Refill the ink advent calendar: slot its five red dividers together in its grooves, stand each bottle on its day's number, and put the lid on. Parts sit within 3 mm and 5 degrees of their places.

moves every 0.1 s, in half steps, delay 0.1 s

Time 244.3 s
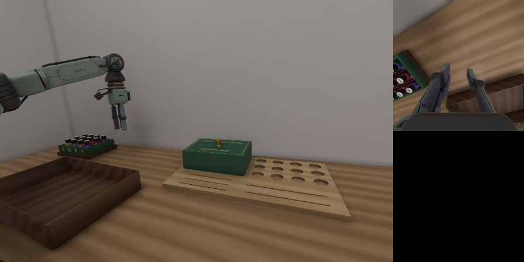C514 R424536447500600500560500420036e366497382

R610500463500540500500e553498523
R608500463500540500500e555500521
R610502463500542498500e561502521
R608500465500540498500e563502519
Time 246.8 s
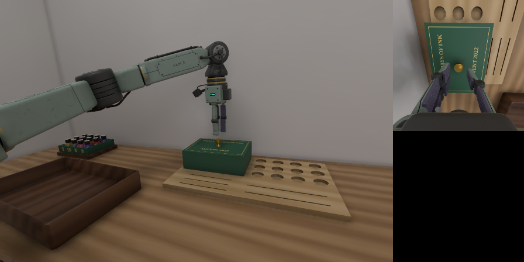C514 R516538416500600500460500409036e434499385

R502548498
R500538500
R500528500
R500516500
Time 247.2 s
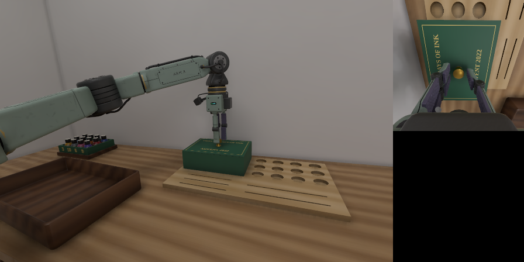C514 R516547416500600500460500409036e433504386

hold
hold
R500500500500500500476
hold
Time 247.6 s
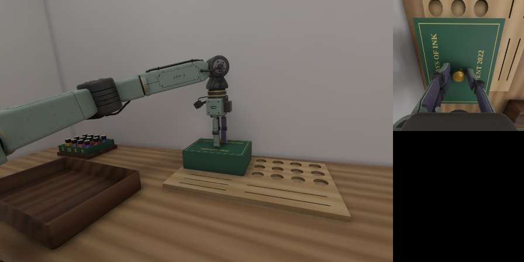C514 R516548416500600500460500409036e432504386

hold
hold
hold
hold
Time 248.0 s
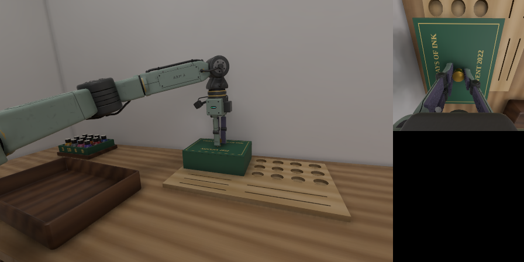C514 R516548416500600500460500409023e432504386

hold
hold
R500480500
R498460502
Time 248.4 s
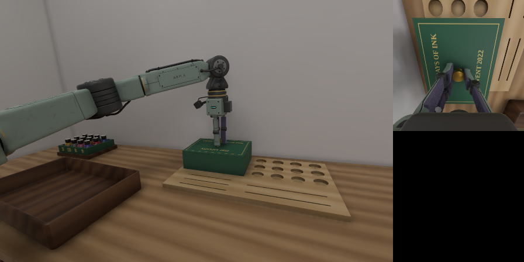C514 R516548416500600500459500409022e433504386

R486430505e498462492
R469416513e486452491
R445420525500502500500e466456498
R426442535500506500500
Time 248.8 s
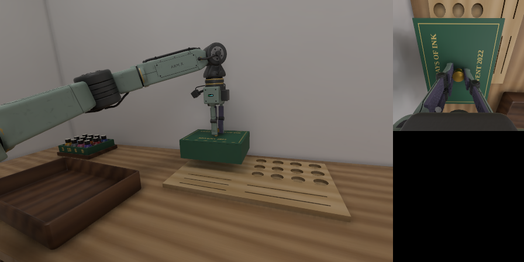C514 R512534418500600500459500409022e430496385

R412466544500512500500
R406484546500516500500
R402494547498518500500e421500514
R404498546498516502500e428498509
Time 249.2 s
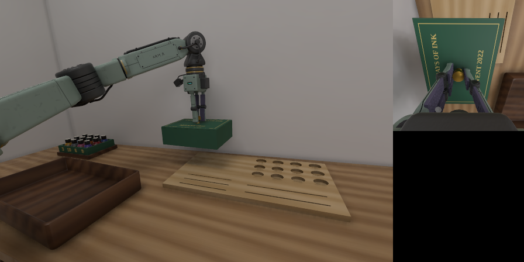C514 R494528427501600501451501413022e414495388

R418500538500512502500e440500505
R439500527e456502504
R465500514e474500501
R490498506
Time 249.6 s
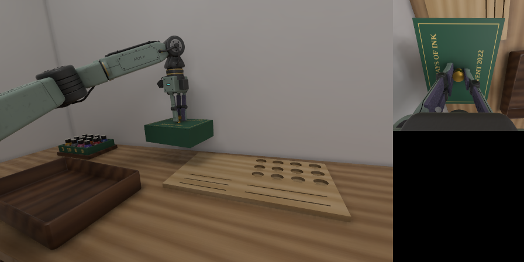C514 R478528434500600500445500416022e404495389

hold
hold
B500500501
B500502509
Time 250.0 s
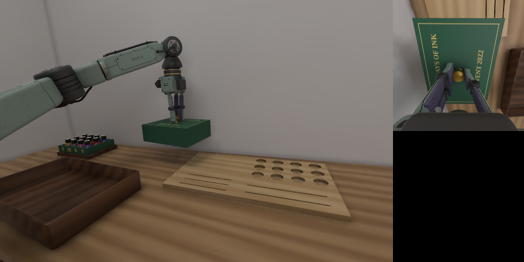C514 R478528435500600500445500416022e405494389

B501507524
B501512541
B501517556
B501520565
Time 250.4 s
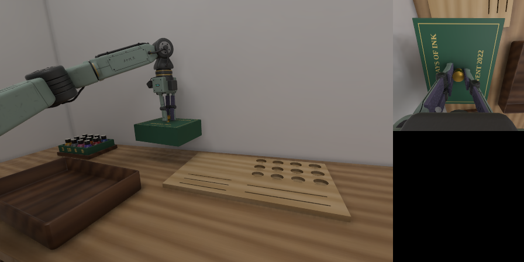C514 R460528443499600500452500412022e386494393

B502520568
B502519565
B501517560
R500498498 B501514547
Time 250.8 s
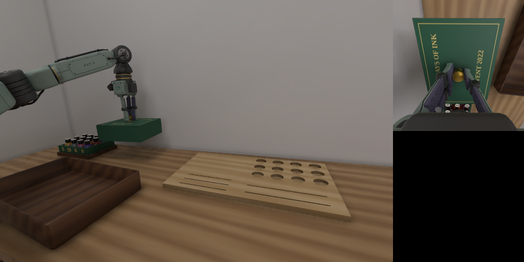C514 R414528459500600500470500405022e352494395

B500509530
B500504513
hold
hold
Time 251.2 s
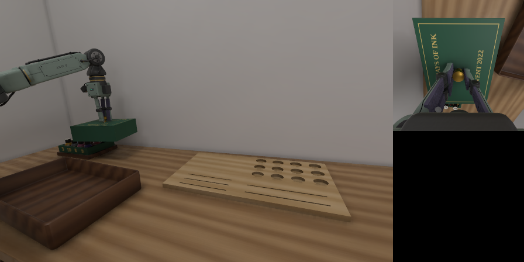C514 R395528462500600500477500403022e342494394

hold
hold
hold
R477498513
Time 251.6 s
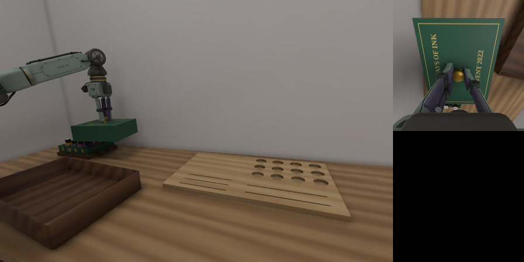C514 R396528462500600500477500403022e342494394

R453498526
R424500540500506500500
R410500550500512500500
R401500555500516500500e504498500
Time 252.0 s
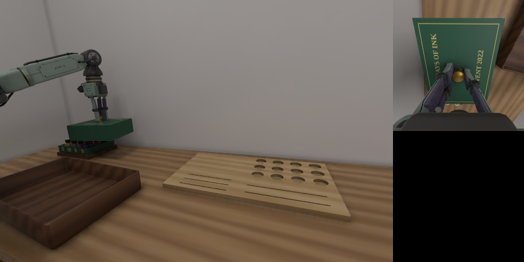C514 R385528468500600500474500403022e341496394

R403500554502516500500e512494505
R410498550502516502500e524496505
R420502544502514502500e536498510
R446502532e534498510
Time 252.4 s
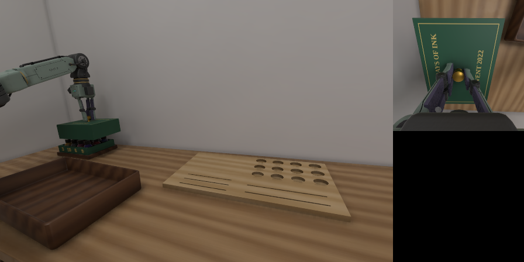C514 R365528478501600499463499407022e346495396

R465502520e526500507
R479500513e520500505
R490502508e512500503
R494502504
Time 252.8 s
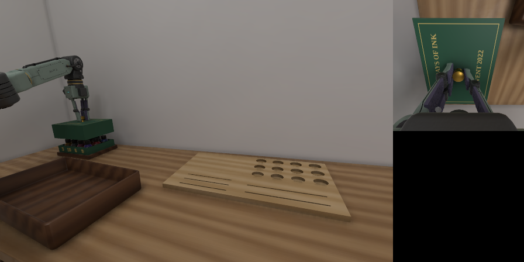C514 R358529482500600500461500408022e350495397

R498502502
hold
hold
R500498500500502500500
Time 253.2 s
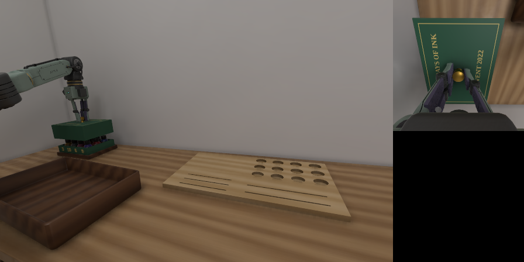C514 R358530483500600500461500408022e350495397

hold
hold
hold
R500504498
R502508498
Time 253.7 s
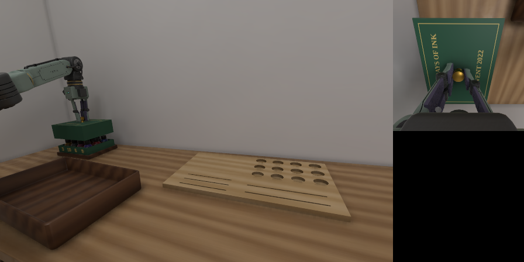C514 R358530483500600500461500408022e350495397

R500512498
R502510500
R500510500
R502510500
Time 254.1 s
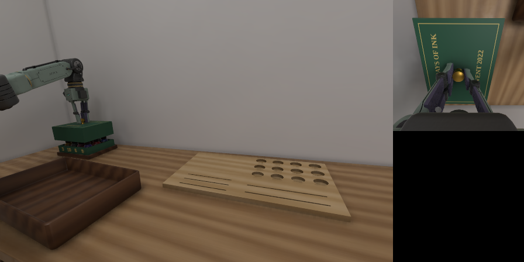C514 R358532483500600500461500408022e348497397

R500510500
R500510500
R500510498
R500512498
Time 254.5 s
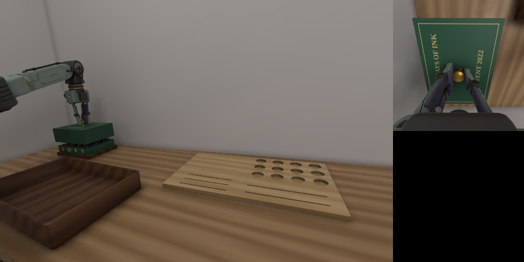C514 R358535483500600500461500408022e346498397

R500510500
R500510500
R500510500
R500510500
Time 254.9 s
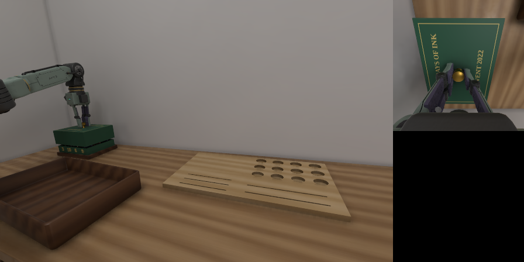C514 R358537483500600500461500408022e344500396

R500510500
R500512500
R500512500
R500510500
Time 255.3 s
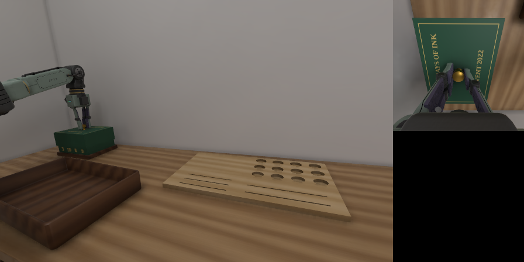C514 R358540483500600500461500408022e343501397

R500510500
R500510500
R500510500
R500510498
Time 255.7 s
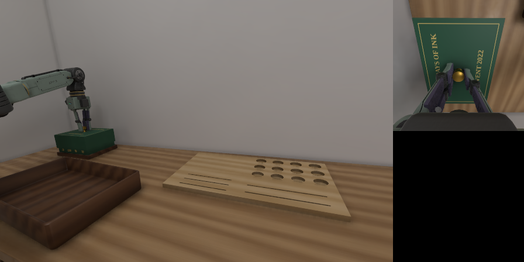C514 R358542483500600500461500408022e342503396

R500510498
R500512500
R500512500
R498512500
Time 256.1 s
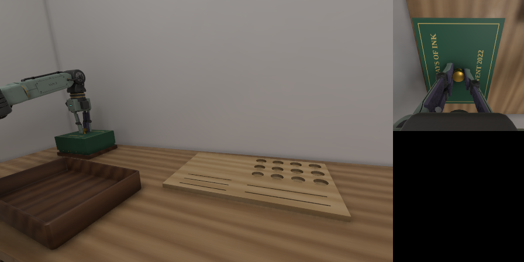C514 R358545483500600500461500408022e341504396

R498510500e496498500
R500510500
R500506500
hold
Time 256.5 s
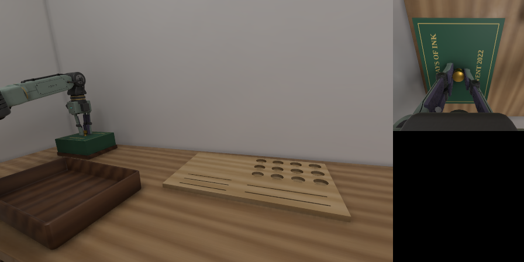C514 R358547483500600500461500408022e340504396

hold
R500500500
hold
hold
hold
R500498500
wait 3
R500500500500500500514
hold
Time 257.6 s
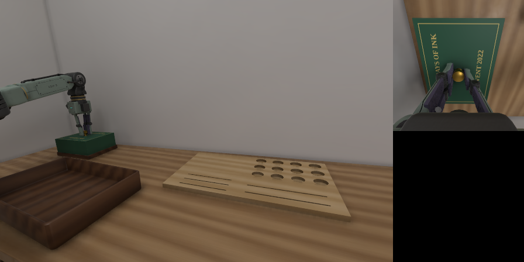C514 R358547483500600500461500408023e340504396

hold
hold
hold
hold
R500478500
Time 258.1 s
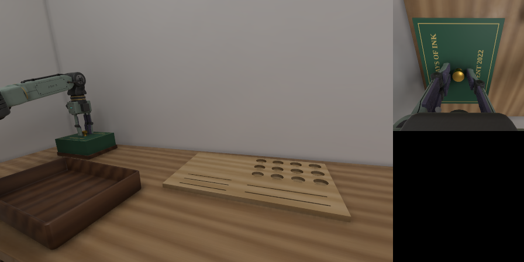C514 R358547483500600500461500408036e340504396

R500450498
R502420494
R501406486
R503410474
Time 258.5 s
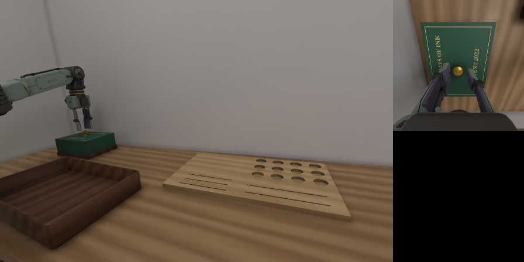C514 R358535482500600500461500408036e344497396

R502424464
R500450464e467470478
R501472470
R501488480
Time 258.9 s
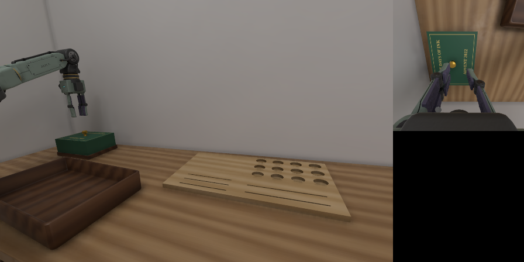C514 R358521475500600501461500408036e339491392

R501494488
R500496494
R500498496
hold
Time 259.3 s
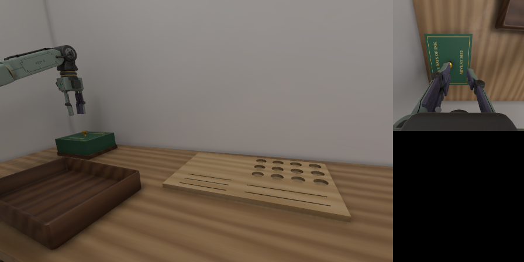C514 R359520473500600500461500408036e337491391

hold
hold
hold
hold
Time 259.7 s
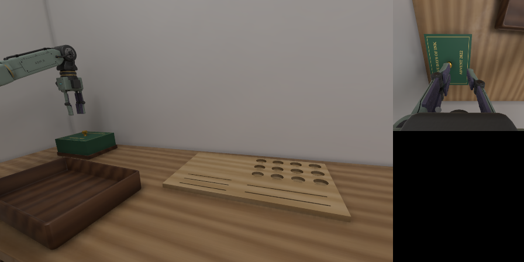C514 R359520473500600500461500408036e337491391

hold
hold
hold
hold
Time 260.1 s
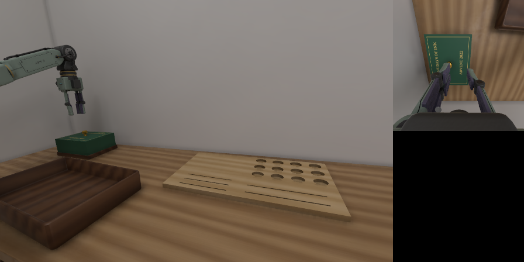C514 R359520473500600500461500408036e337491391

done
